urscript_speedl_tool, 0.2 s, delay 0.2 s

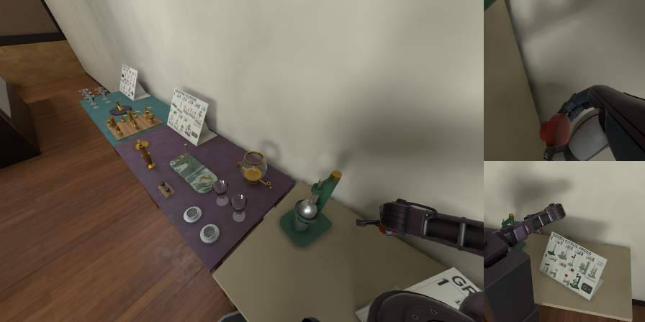R 473 533 259, 41 89 -19, 43 0 90, 40, tips 13 11 105, 20 63 105, 5 63 105, -8 35 47, -18 35 43. Base. Head -14 43. Camera 717, 0 68 73, 100 0 0

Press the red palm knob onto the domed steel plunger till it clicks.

speedl(in_tool([0.108, 0.027, -0.264, -0.52, -0.01, -0.95]), a=5)
rq_move(177)
set_thumb([0.000, 0.000, 0.000])
set_index([0.000, 0.000, 0.000])
set_middle([0.000, 0.000, 0.000])
set_ring([0.000, 0.000, 0.000])
set_little([0.000, 0.000, 0.000])
set_base([0.000, 0.000, 0.00])
set_head([0.00, 0.00])
